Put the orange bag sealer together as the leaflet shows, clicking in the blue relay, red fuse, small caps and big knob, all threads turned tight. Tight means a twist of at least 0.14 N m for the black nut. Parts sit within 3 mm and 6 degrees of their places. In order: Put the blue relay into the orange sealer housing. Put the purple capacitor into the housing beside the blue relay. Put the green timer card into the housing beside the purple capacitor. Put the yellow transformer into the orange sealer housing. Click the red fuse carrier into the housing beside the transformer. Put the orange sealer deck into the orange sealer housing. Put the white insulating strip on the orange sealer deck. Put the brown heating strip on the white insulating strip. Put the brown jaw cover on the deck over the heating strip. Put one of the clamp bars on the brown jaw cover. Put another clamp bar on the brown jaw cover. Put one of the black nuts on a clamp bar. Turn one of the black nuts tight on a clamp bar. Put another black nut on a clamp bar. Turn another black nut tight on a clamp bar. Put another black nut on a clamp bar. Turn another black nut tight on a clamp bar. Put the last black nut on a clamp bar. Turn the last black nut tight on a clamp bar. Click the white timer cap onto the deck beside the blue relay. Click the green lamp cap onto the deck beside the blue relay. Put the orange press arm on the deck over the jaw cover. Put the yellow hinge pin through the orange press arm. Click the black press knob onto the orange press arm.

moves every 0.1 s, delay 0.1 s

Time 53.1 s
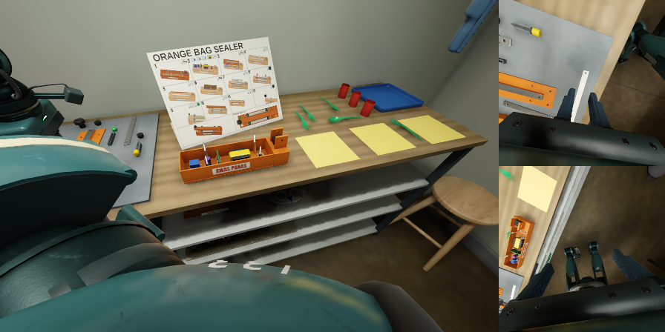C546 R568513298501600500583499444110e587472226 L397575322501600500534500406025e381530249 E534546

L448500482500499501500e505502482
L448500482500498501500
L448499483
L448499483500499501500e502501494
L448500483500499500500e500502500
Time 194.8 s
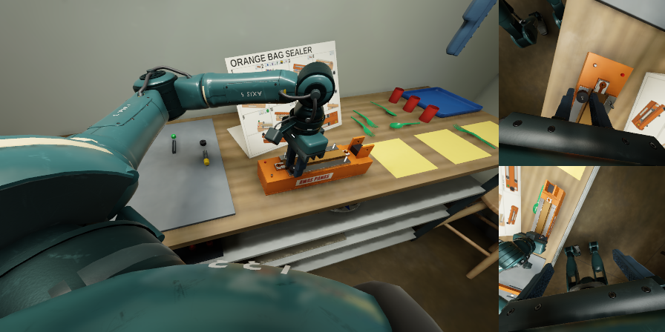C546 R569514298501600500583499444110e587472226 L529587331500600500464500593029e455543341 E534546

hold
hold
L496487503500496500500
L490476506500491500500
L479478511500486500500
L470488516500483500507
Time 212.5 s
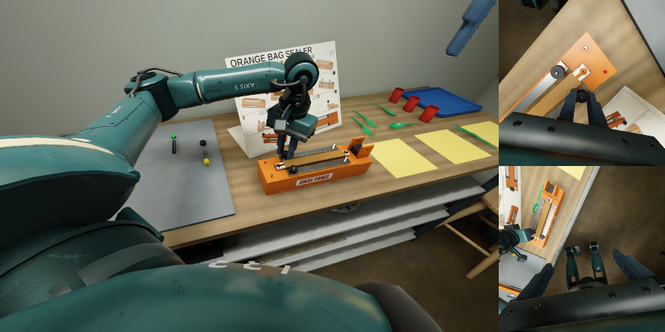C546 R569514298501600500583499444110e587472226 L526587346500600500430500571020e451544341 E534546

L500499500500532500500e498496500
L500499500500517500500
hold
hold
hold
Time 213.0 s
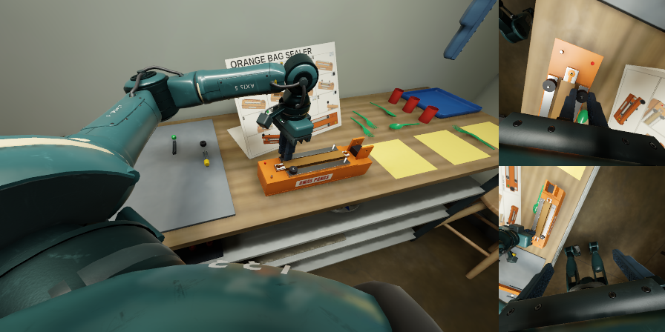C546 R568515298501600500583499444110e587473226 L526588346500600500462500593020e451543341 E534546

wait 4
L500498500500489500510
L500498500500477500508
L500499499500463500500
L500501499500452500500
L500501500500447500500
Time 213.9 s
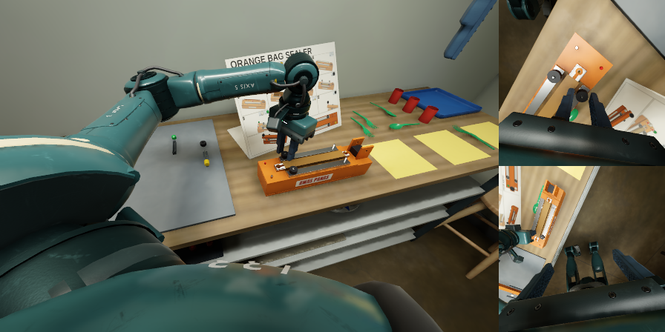C546 R569515298501600500583499444110e587473226 L526587346500600500429500570028e451543341 E534546

L500500500500446500500
L500500500500446500500
L499500500500446500500
L499500500500447500500e498500500
L500500500500446500500
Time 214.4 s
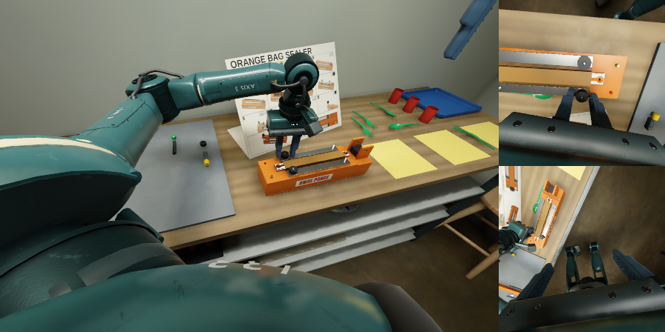C546 R569515298501600500583499444110e587473226 L526587346500600500402500480028e451545341 E534546

L501500500500446500500
L500500500500446500500
L500500500500446500500
L500500500500446500500
L500500500501446500500
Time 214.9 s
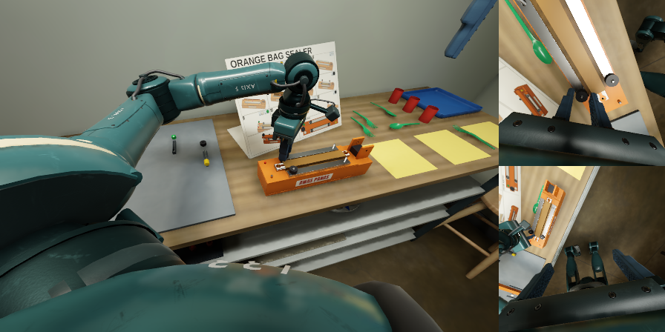C546 R568515298501600500583499444110e587473226 L526587346500600500462500408028e452545341 E534546

L500500500501446500500e498500500
L500500500500446499500
L500500500500446499500
L500500500500446500500
L500500500500446500500
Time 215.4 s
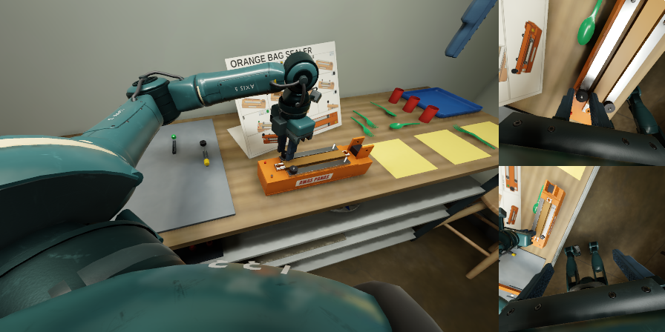C546 R569515298501600500583499444110e587472226 L526587346501600500547500412028e451546341 E534546

L500500500500446500500
L500500500500446500500
L500500500500447500500
L500500500500446500500e499500500
L500500500500446500500
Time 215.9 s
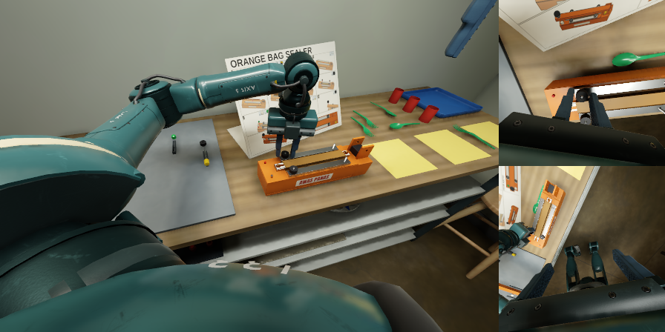C546 R568515298501600500583499444110e587472226 L526587346500600500600500500028e452547341 E534546

L500500500500446500500
L500500500500446500500
L500500500500448500500
L500500500500457500500
L500500500500470500487
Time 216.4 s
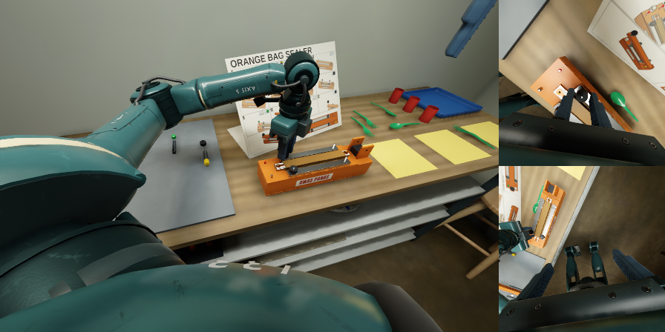C546 R569514298501600500583499444110e587472226 L526587346500600500558500582028e452548341 E534546

L500500500500494500500
L500500500500517500500
L500500500500536500500
L500500500500548500500
L500500500500553500500
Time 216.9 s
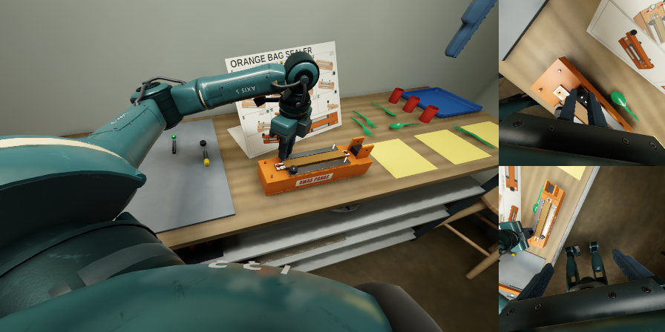C546 R568514298501600500583499444110e587472226 L526587346500600500572500570020e452548341 E534546

L500500500500554500500
L500500500500554500500
L500500500500554500500
L500500500500554500500
L500500500500554500500
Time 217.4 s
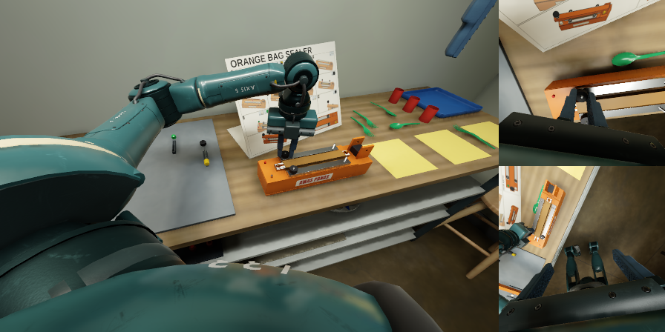C546 R568514298501600500583499444110e587472226 L526587346500600500598500479019e452547341 E534546

L500500500500554500500
L500500500500554500500
L500500500500554500500
L500500500500554501500
L500500500500554501500
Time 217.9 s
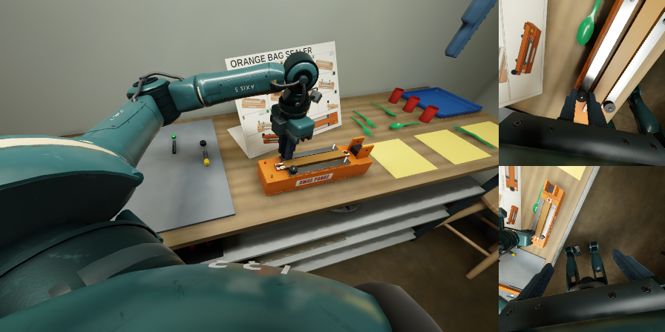C546 R569514298501600500583499444110e587472226 L526587346501600500546500411019e451546341 E534546

L500500500500554500500
L500500500500555500500
L500500500500554500500
L500500500500554500500
L500500500500554500500
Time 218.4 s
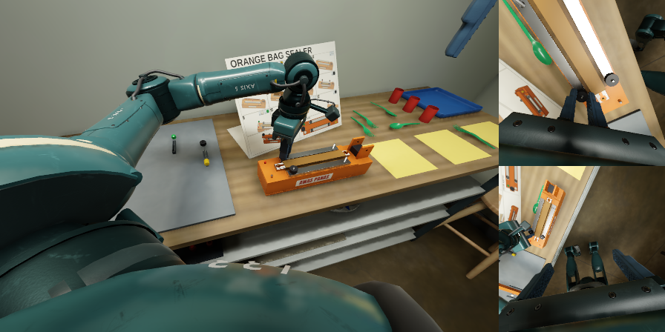C546 R569514298501600500583499444110e587472226 L526587346500600500443500418019e451545341 E534546

L500500500500554500500
L500500500500554500500
L500500500500554500500
L500500500500554500500
L500500500500554500500
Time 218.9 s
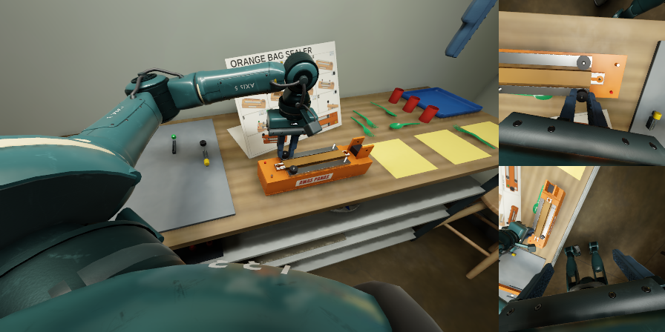C546 R568514298501600500583499444110e587472226 L526587346500600500400501502019e451544341 E534546

L500500500500554500500
L500500500500554500500
L500500500500552500500e501494501
Re500501500 L500500500500543500500
L500500500501531500500
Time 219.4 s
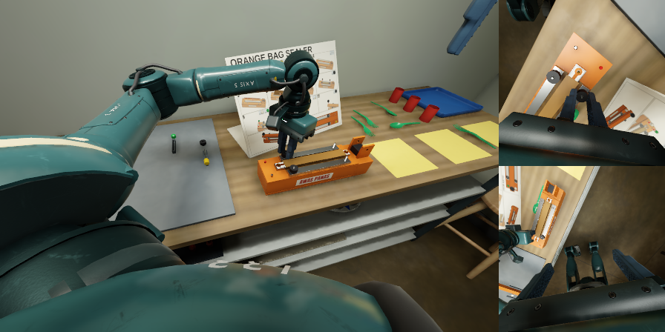C546 R569513298501600500583499444110e587472226 L526586346501600500444501583019e451542341 E534546

L500500500501517500500
hold
hold
hold
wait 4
L500500500500489500510
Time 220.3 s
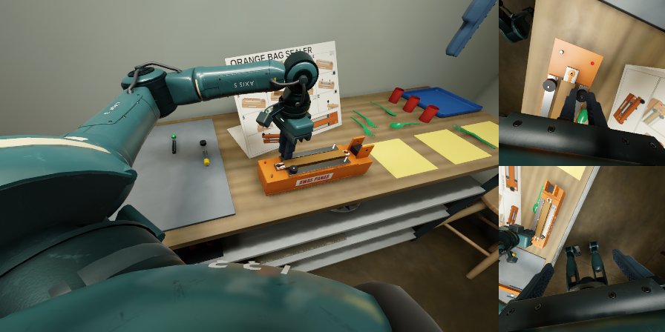C546 R569514298501600500583499444110e587472226 L526587346501600500462500593019e451541341 E534546

L500500500500477500509
L500501500500463500500
L500501500500452500500
L500500500500447500500
L500499500500446500500
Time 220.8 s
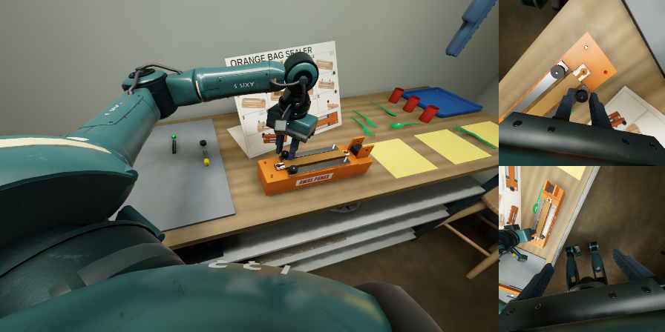C546 R569514298501600500583499444110e587472226 L526587346501600500417500556028e451542341 E534546

L500500500500446500500
L500500500500446500500
L500500500500446500500
L500500500500446499500
L500500500500446499500
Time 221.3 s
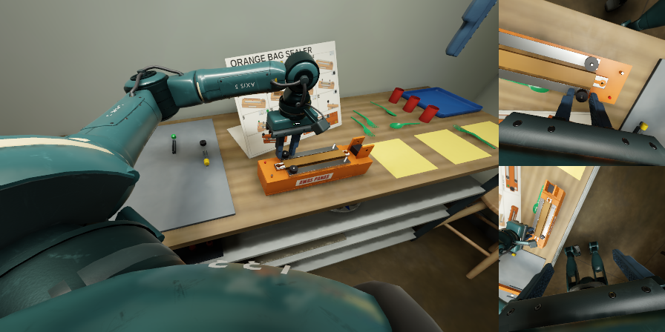C546 R568514298501600500583499444110e587472226 L526587346500600500408500462028e451543341 E534546

L500500500500446500500
L500500500500446500500
L500500500500446500500
L500500500500446500500
L500500500500446500500
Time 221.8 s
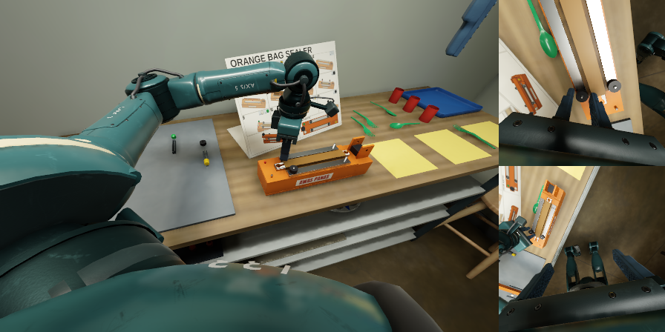C546 R568514298501600500583499444110e587472226 L526587346500600500480500402028e451544341 E534546

L500500500500446499500
L500500500500446499500
L500500500500447500500
L500500500500446500500
L500500500500446500500
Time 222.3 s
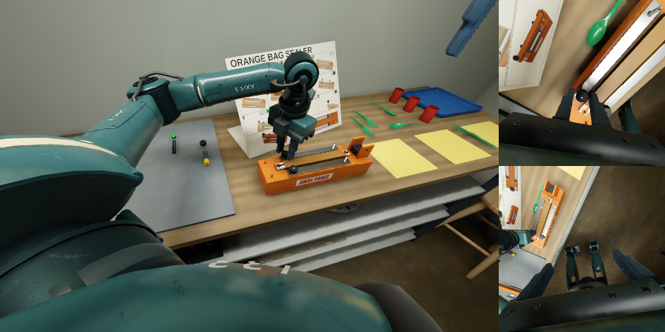C546 R569514298501600500583499444110e587472226 L526587346500600500571500429028e451546341 E534546

L500500500500446500500
L500500500500447500500
L500500500500446500500e499500500
L500500500500446500500
L500500500500446500500
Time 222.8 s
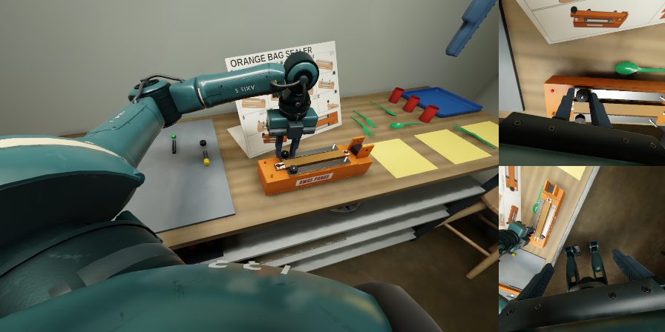C546 R569514298501600500583499444110e587472226 L526587346500600500598500520028e452547341 E534546

L500500500500446500500
L500500500500448500500
L500500500500457500500
L500501500500470500487
L500500500500494500500
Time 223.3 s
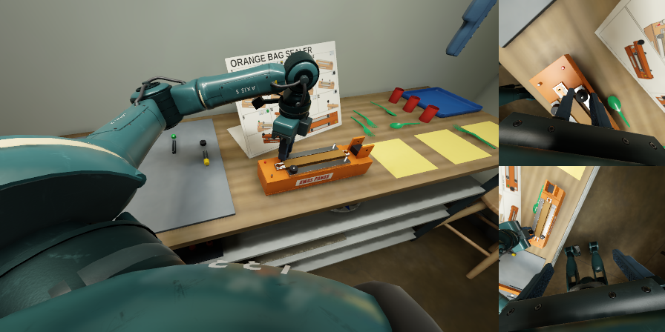C546 R569514298501600500583499444110e587472226 L526587346500600500552500585028e452548341 E534546

L500500500500517500500
L500500500500536500500
L500500500500548500500
L500500500500554500500
L500500500500554500500
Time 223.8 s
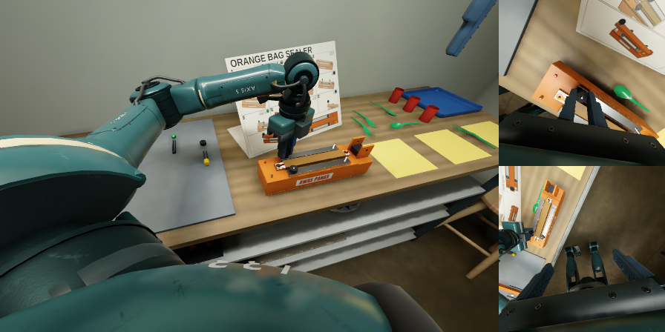C546 R568514298501600500583499444110e587472226 L526587346500600500584500554020e452548341 E534546

L500500500500554500500
L500500500500554500500
L500499500500554500500
L500499500500554500500
L500499500500554500500
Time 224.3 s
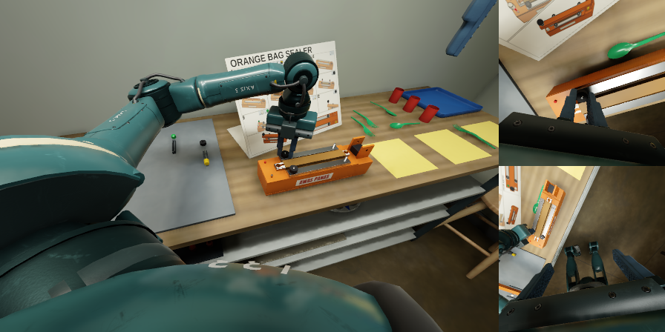C546 R568514298501600500583499444110e587472226 L526587346501600500592499460019e452547341 E534546

L500499500500554500500
L500499500500554500500
L500499500500554500500
L500499500500554500500
L500499500500554500500e499493501
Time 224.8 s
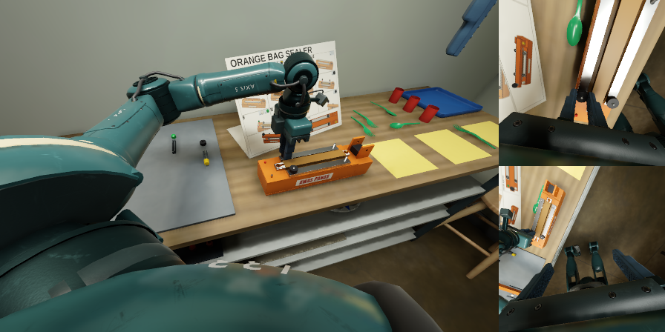C546 R569514298501600500583499444110e587472226 L526587346501600500518500402019e451546341 E534546

L500499500500554500500
L500499500500554500500
L500499500501554500500
L500499500501554500500
L500499500500554500500
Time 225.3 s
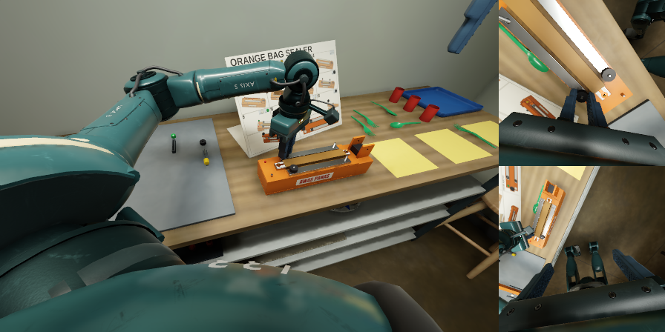C546 R568514298501600500583499444110e587472226 L526587346500600500428500431020e451543341 E534546

L500499500500554500500
L500499500500554500500
L500499500500554500500
L500499500500554500500
L500499500500554501500
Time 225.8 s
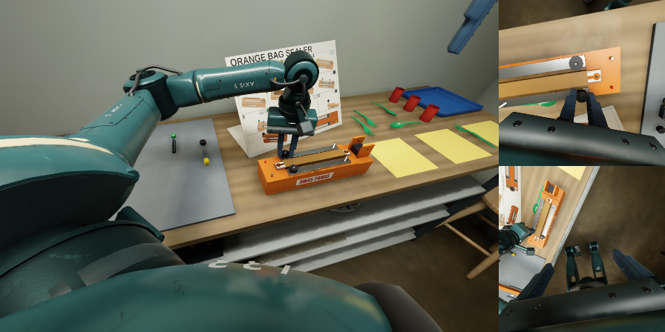C546 R568514298501600500583499444110e587472226 L526587346501600500402501521019e451543341 E534546

L500499500501554500500
L500499500501552500500
L500499500500543500500
L500499500500531501500
L500499500500517500500
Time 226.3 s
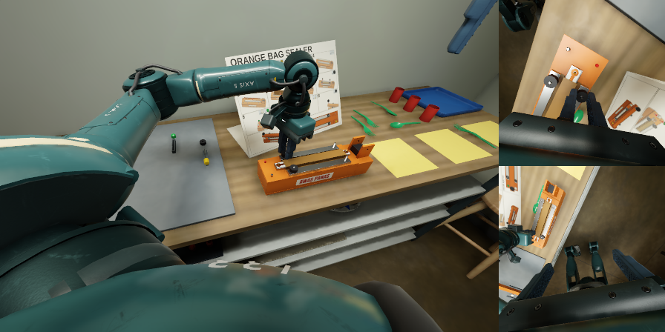C546 R568514298501600500583499444110e587472226 L526587346501600500454500589020e451542341 E534546

L500499500500506500500
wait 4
L500498500
hold
hold
L500498500500489500510
L500498500500477500509
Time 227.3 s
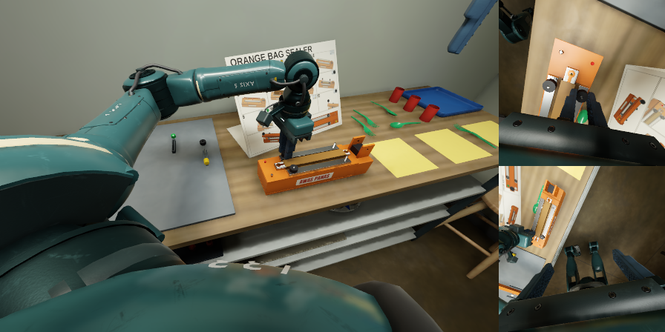C546 R569514298501600500583499444110e587472226 L526587346500600500461500592019e451542341 E534546

L500498500500463500500
L500501499500452500500
L500501500500447500500e500499500
L500500500500446500500
L500500500500446500500
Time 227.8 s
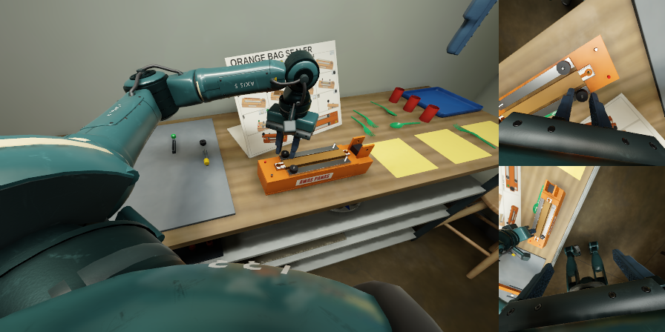C546 R568514298501600500583499444110e587473226 L526586346500600500408500539028e451543341 E534546

L500501500500446500500
L500500500500446500500
L500500500500447500500
L500500500500446499500
L500500500500446499500
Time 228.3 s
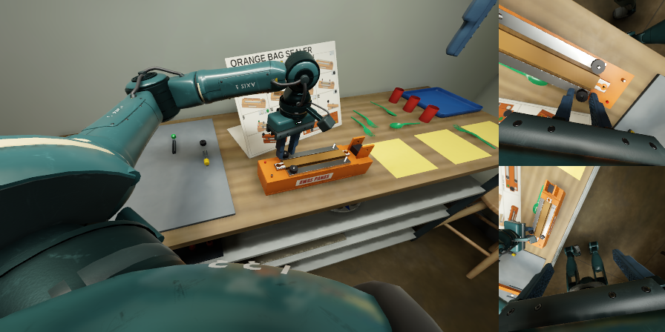C546 R569514298501600500583499444110e587472226 L526587346500600500412500453028e452544341 E534546

L499500500500446500500
L500500500500446500500
L500500500500446500500e500500500
L500500500500446500500
L500500500500446500500
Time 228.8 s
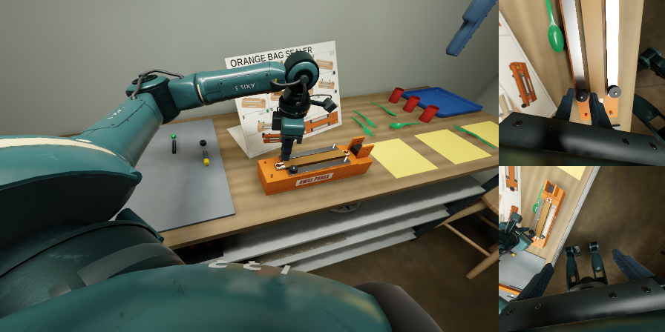C546 R569514298501600500583499444110e587472226 L526587346500600500500500400028e451545341 E534546

L500500500500446500500
L500500500500446500500
L500500500500446500500
L500500500500446500500
L500500500500446500500
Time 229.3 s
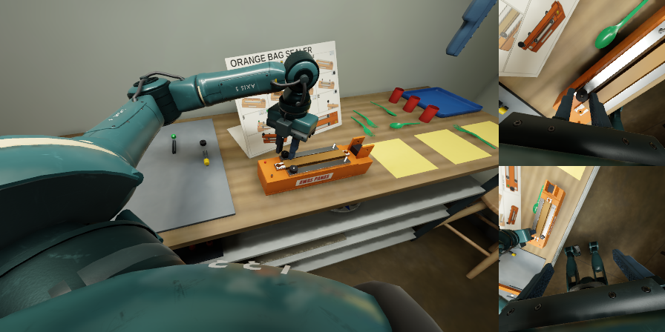C546 R568514298501600500583499444110e587472226 L526587346500600500583500445028e452546341 E534546

L500500500501446500500e499500500
L500500500501446500500
L500500500500447500500
L500500500500446499500
L500500500500446500500
